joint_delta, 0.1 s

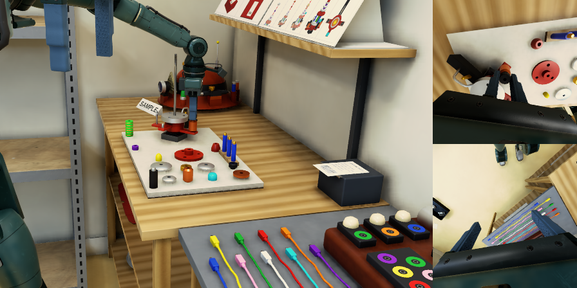R joints 116 46 -93 114 -68 97 -111, 381 -169 1176, 0 0 -100, 0 100 0, 110. L joints 45 82 -75 54 104 -63 157, 312 696 865, 0 0 -100, 17 -99 0, 23. Torso joints 470. Base. Camera 659 -739 1273, -18 93 -32, 98 20 4

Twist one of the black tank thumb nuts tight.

R499500500501499499500500 L555500430499516508388492 B500500500
